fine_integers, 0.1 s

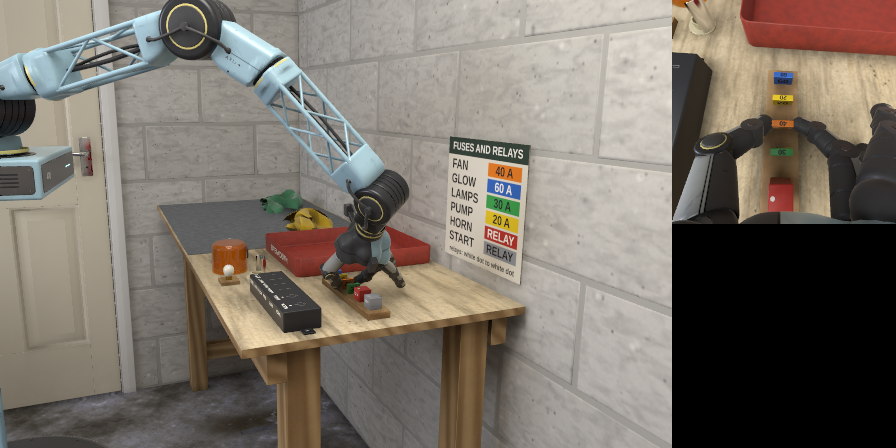R 796 -167 36, -5 63 -77, 99 12 3, 24, tips 0 -27 175, 30 115 165, 0 21 177, -30 115 165. Base. Camera 466 -1390 434, 23 95 -21, 97 -24 0
79627,-16682,3582,-16969,-19366,-6365,2425,0,-2675,17539,3034,11473,16480,0,2080,17744,-3034,11473,16480,0,0,0

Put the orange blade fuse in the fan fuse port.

79639,-16690,3962,-16969,-19366,-6366,939,0,-1930,17352,3034,10673,16980,0,904,17355,-3034,10673,16980,24,0,-1
